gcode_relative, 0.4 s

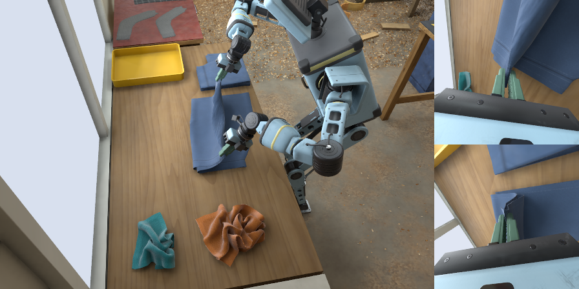R 509 -87 137, 48 6 -87, -87 -8 -49, 4. L 520 350 92, 62 8 -78, -77 -11 -62, 8. Base. Camera 604 1267 1198, -4 -66 -75, -100 6 0

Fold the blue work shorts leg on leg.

T1 G91 G1 X-35.1 Y-4.1 Z-31.8 A-0.1 B-1.7 C-0.5 S5.9
T2 G91 G1 X-17.5 Y-1.4 Z-17.8 A0.4 B-1.4 C0.1 S4.3
